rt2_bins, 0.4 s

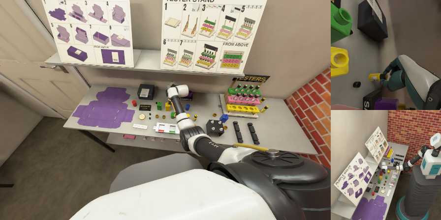R 663 -238 60, 38 -36 -85, 83 54 15, 7, tips 15 29 124, 16 59 126, 6 44 73, -10 40 65, -21 39 59. Base. Head -14 55. Camera 63 -20 711, 55 -14 -82, -24 -97 0

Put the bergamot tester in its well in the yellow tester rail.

0 110 125 158 131 127 124 255 128 129 128 128 127 128 128 128 126 128 128 126 128 128 126 128 128 128 128 128
